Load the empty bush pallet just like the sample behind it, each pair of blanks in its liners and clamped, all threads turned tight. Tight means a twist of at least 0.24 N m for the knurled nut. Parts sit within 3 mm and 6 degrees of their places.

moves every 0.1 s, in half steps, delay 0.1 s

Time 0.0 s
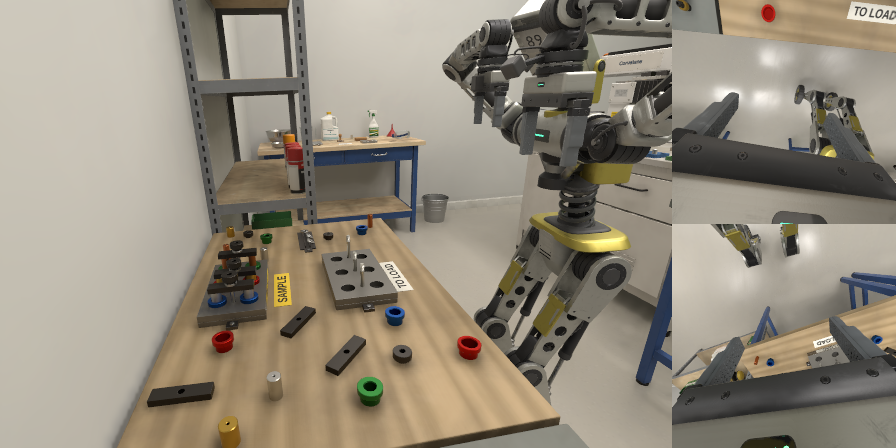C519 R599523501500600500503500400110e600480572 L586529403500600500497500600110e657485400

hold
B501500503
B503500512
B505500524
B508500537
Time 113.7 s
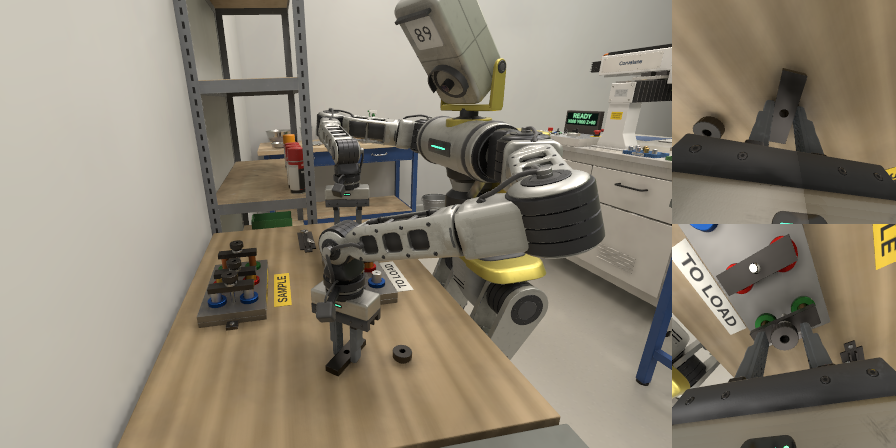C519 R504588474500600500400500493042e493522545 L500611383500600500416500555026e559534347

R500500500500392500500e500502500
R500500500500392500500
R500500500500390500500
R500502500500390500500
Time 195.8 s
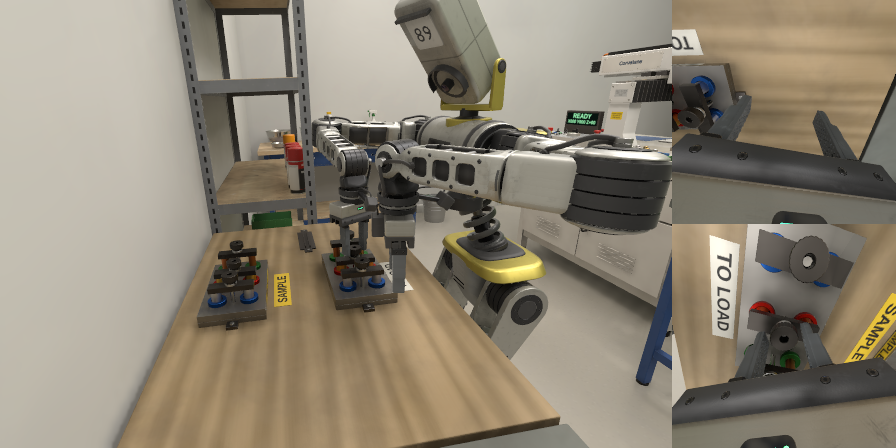C519 R507592454500600500427500431042e491526524 L524581399500600500492500400080e571527344

R500500500500396500500
R500500500500394500500
R500500500502394500500e500496500
R500500500502396500500
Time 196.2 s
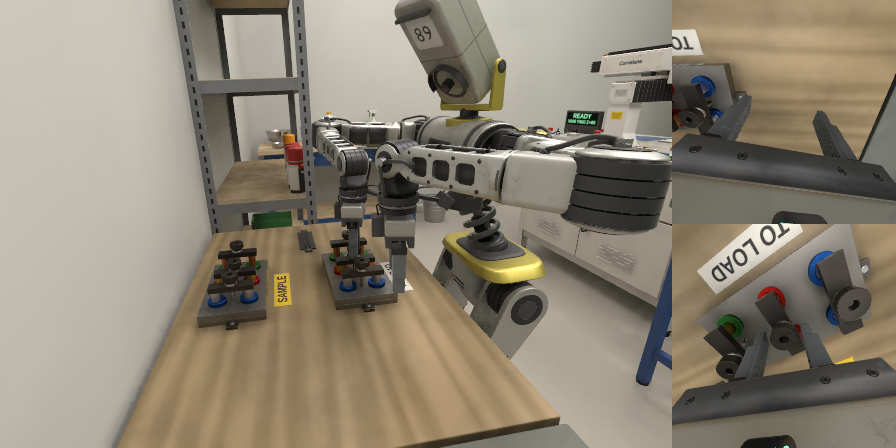C519 R507592454500600500496499400042e491527524 L524581399500600500492500400080e571527344

R500500500500410500460
R500500500500480500460
R500500500500558500462
R500500500500598500500
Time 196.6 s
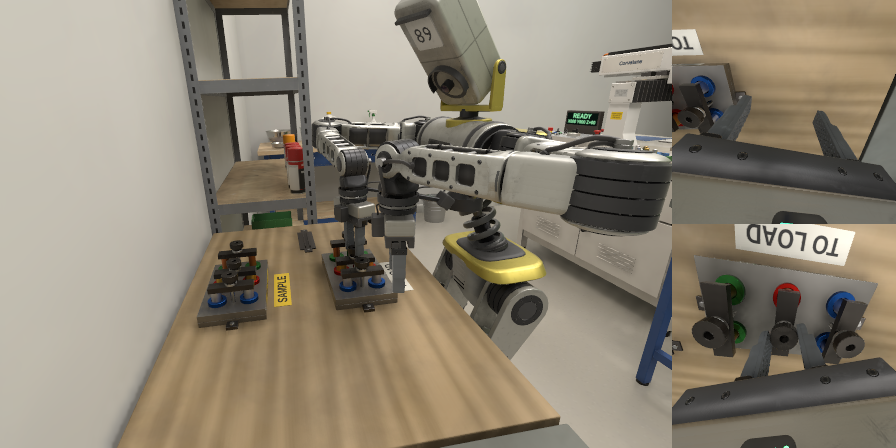C519 R507592454500600500547500412033e491527524 L524581399500600500492500400080e571527344

R500500500500606500500
R500500500500606500500
R500500500500606500500e500494500
R500500500500606500500
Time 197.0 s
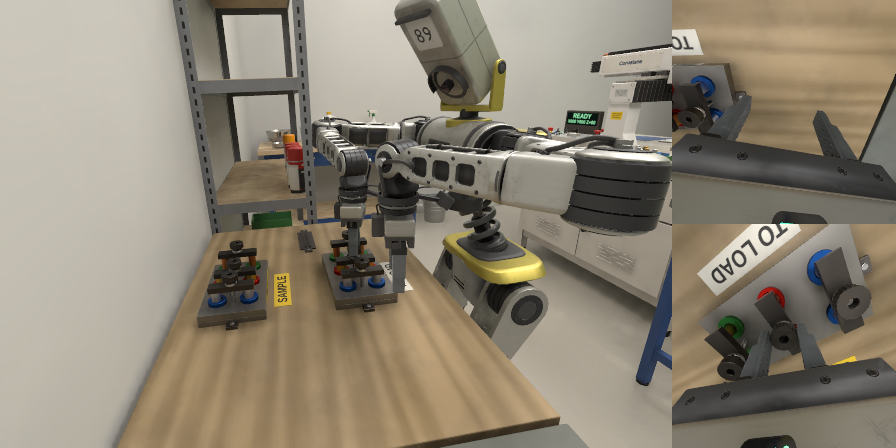C519 R507592454500600500474500403033e491527524 L524581399500600500492500400080e571527344

R500500500500604500500
R500500500500604500500
R500500500500606500500
R500500500500606500500e500490502
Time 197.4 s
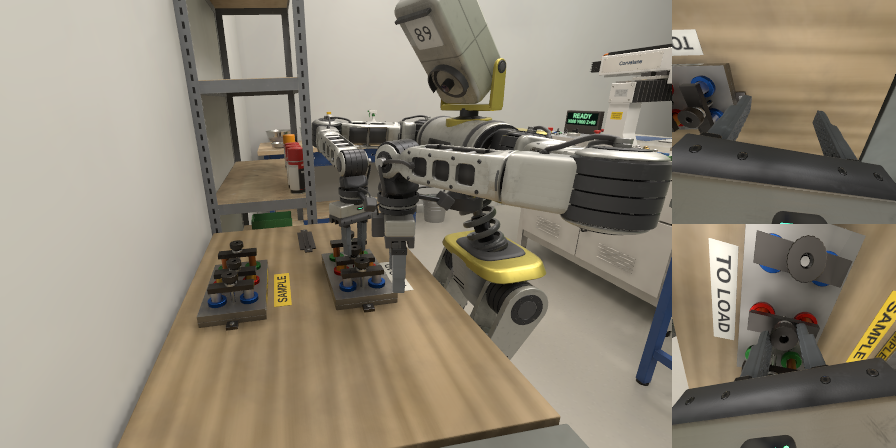C519 R507592454500600500414500449033e491526524 L524581399500600500492500400080e571527344

R500500500500606500500
R500500500500604500500
R500500500500604500500
R500500500500606500500
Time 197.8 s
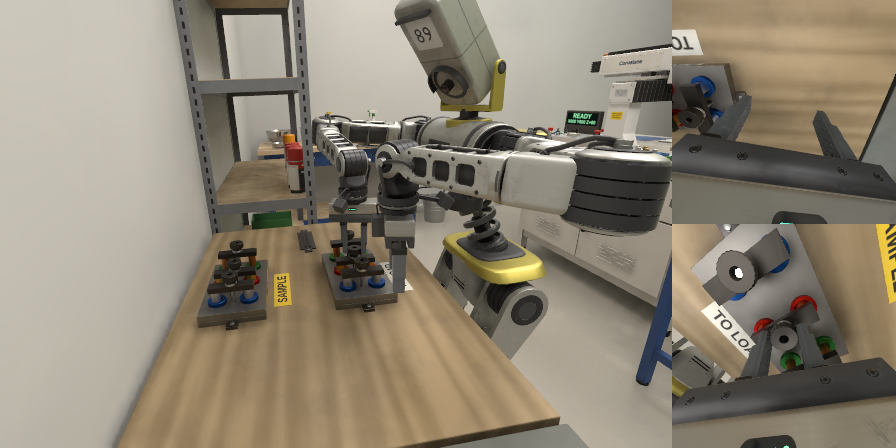C519 R507592454500600500403500524033e491525524 L524581399500600500492500400080e571527344

R500500500500606500500
R500500500500604500500
R500500500500604500500
R500500500500606500500
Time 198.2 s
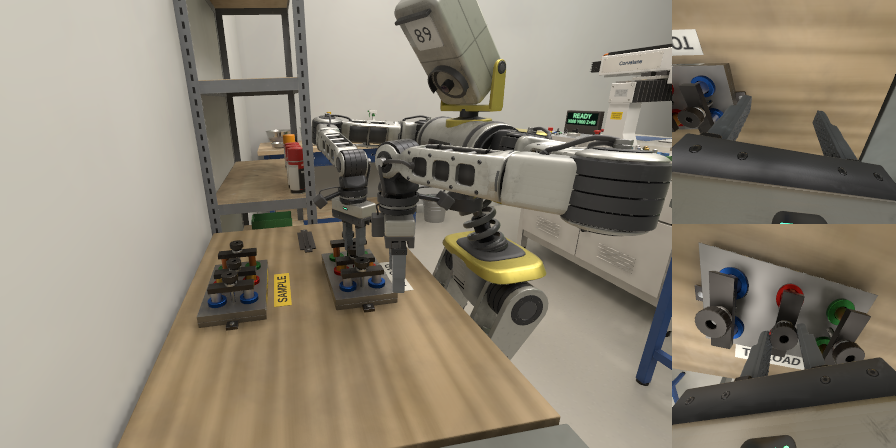C519 R507592454500600500447500585033e491525524 L524581399500600500492500400080e571527344

R500500500500606500500
R500500500500606500500e501490498
R500500500500606500500
R500500500500604500500
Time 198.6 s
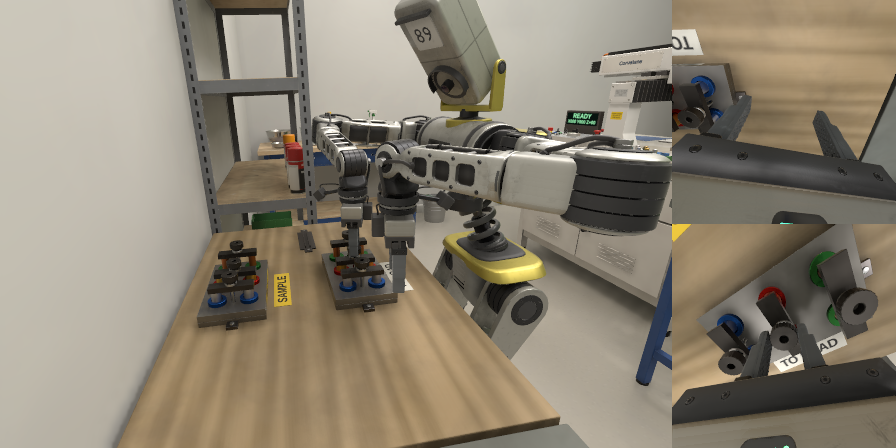C519 R507592454500600500522500597033e491524524 L524581399500600500492500400080e571527344

R500500500500598500500
R500500500500562500500
R500500500500524500500
hold
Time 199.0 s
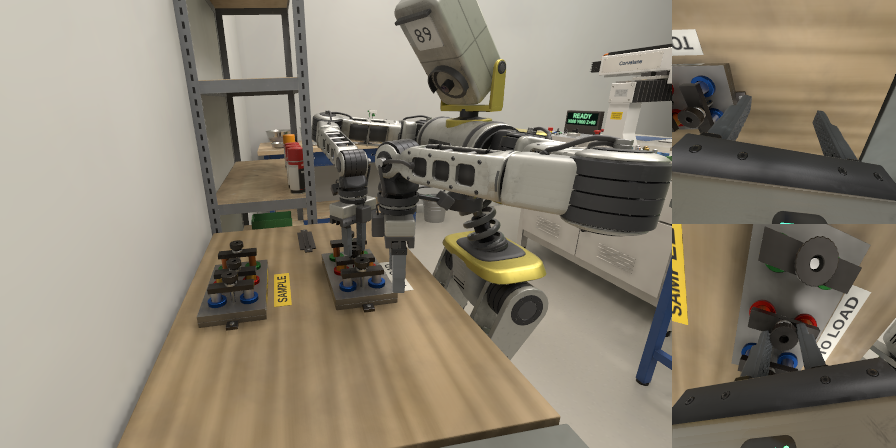C519 R507592454500600500577500564033e491523524 L524581399500600500492500400080e571527344

hold
R500500500500456500510
R500500500500412500509
R500500500500396500500
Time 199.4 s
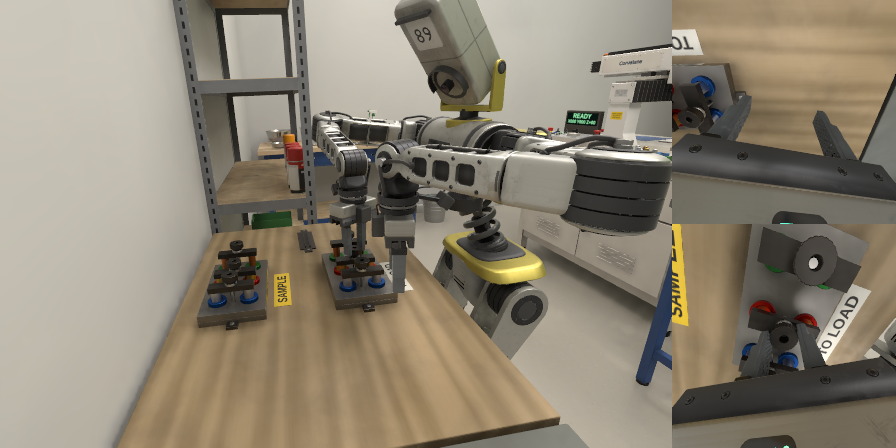C519 R507592454500600500570500571035e491523524 L524581399500600500492500400080e571527344

R500500500500396500500
R500500500500394500500
R500500500500394500500e500498500
R500500500500396500500
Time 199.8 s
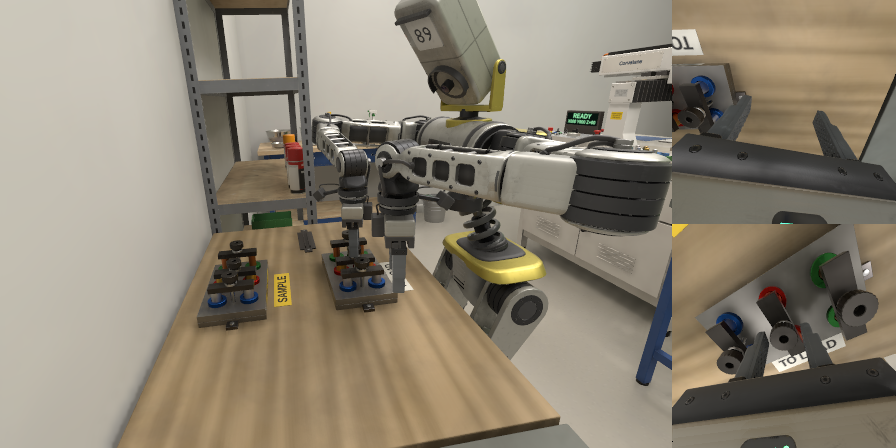C519 R507592454500600500500500600042e491524524 L524581399500600500492500400080e571527344

R500500500500396500500
R500500500500394500500
R500500500498394500500
R500500500498396500500
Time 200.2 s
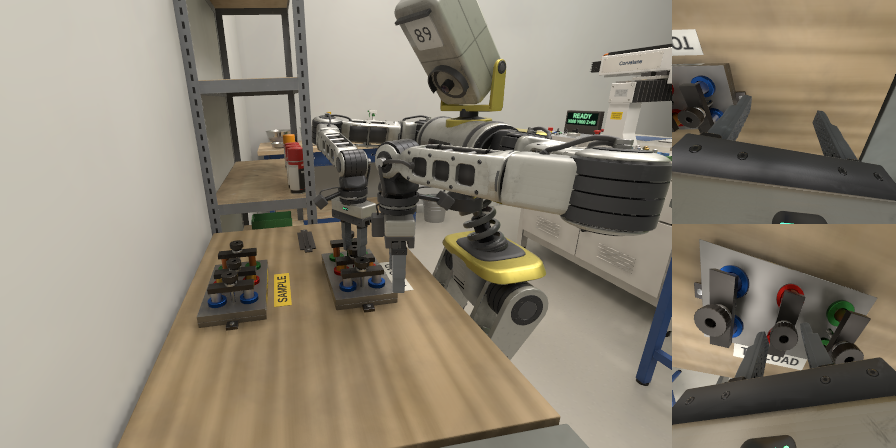C519 R507592454500600500430500571042e491525524 L524581399500600500492500400080e571527344

R500500500500396500500
R500500500500394500500
R500502500500394500500
R500500500500396500500e500496500
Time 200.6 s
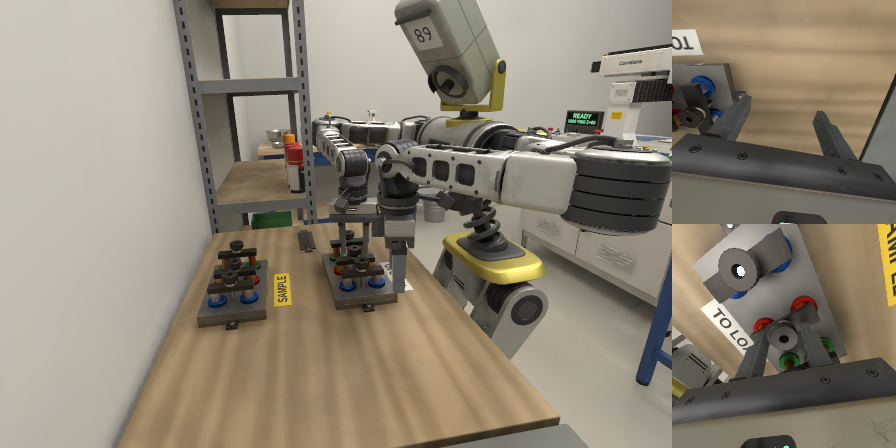C519 R507592454500600500400500502042e491526524 L524581399500600500492500400080e571527344

R500500500500396500500
R500500500500394500500
R500500500500394500500
R500500500500396500500
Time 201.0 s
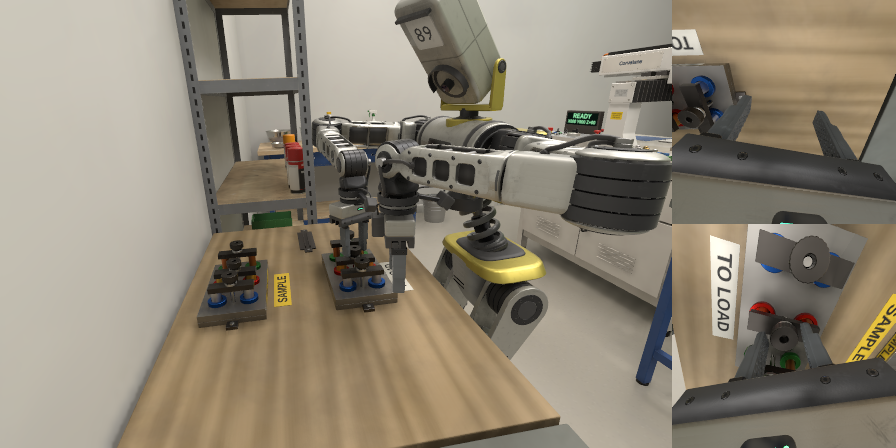C519 R507592454500600500428500431042e491526524 L524581399500600500492500400080e571527344

R500500500500396500500
R500500500500394500500
R500500500500394500500
R500500500500396500500
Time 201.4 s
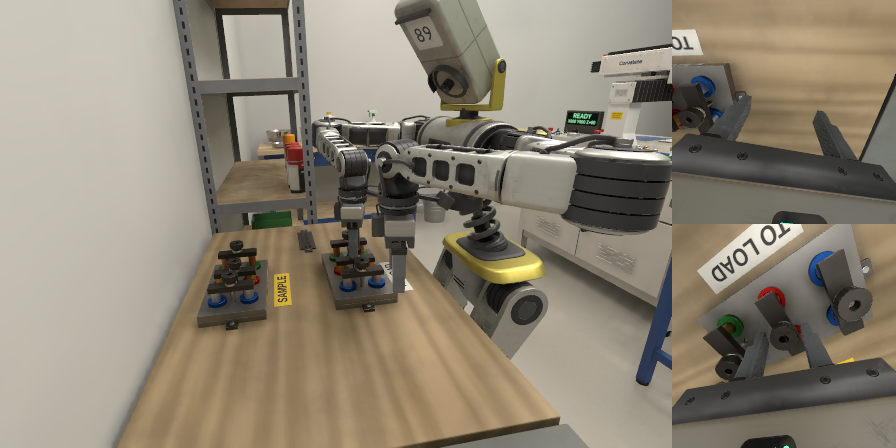C519 R507592454500600500497500400042e491527524 L524581399500600500492500400080e571527344

R500500500500410500460
R500500500500480500460
R500500500500558500467e501492496
R500500500500598500500
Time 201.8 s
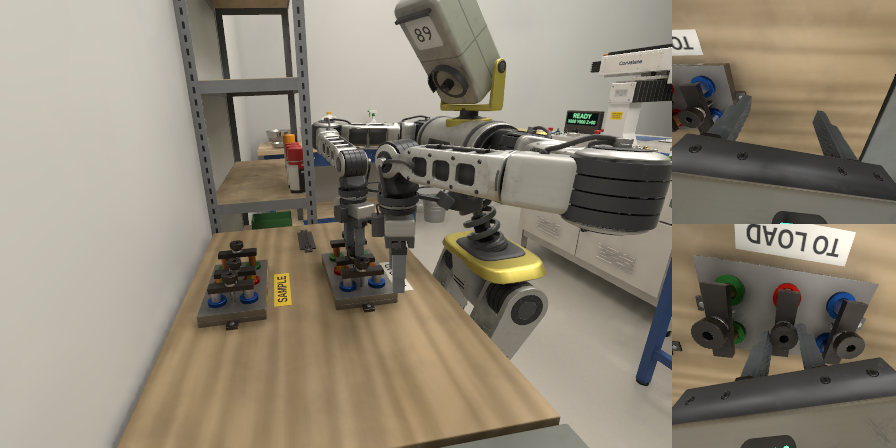C519 R507592454500600500547500412033e491528524 L524581399500600500492500400080e571527344

R500500500500606500500
R500500500500606500500
R500500500500606500500
R500500500500606500500
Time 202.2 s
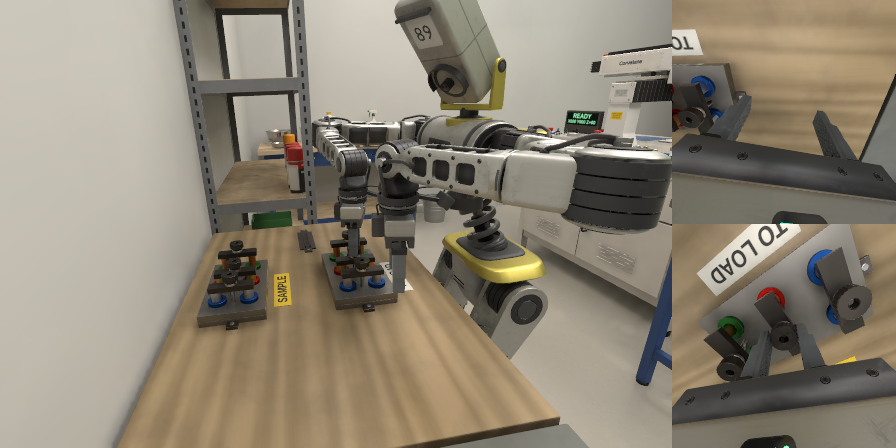C519 R507592454500600500475500403032e491527524 L524581399500600500492500400080e571527344

R500500500500604500500
R500500500500604500500e501490498
R500500500500606500500
R500500500500606500500
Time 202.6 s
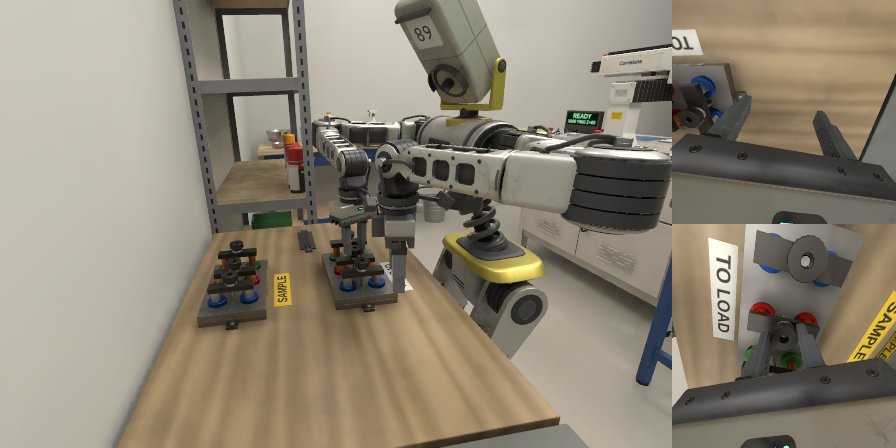C519 R507592454500600500414500449032e491526524 L524581399500600500492500400080e571527344

R500500500500604500500
R500500500500604500500
R500500500500606500500
R500500500500606500500
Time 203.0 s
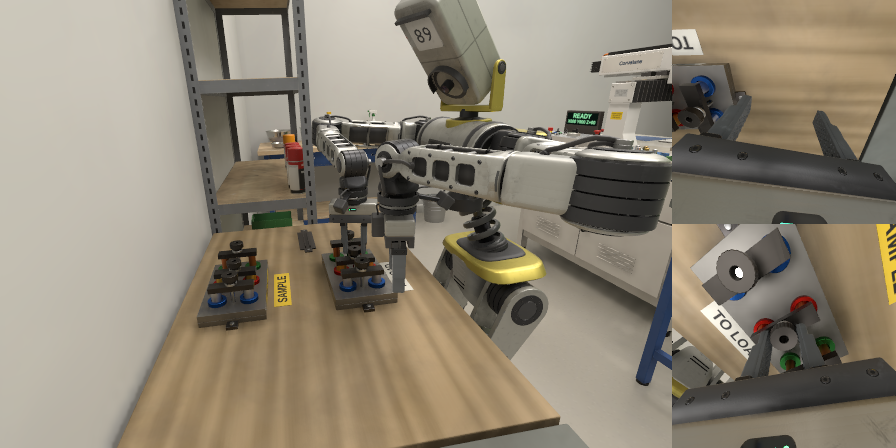C519 R507592454500600500403500523032e491525524 L524581399500600500492500400080e571527344

R500500500500606500500
R500500500500606500500
R500500500500604500500
R500500500500604500500
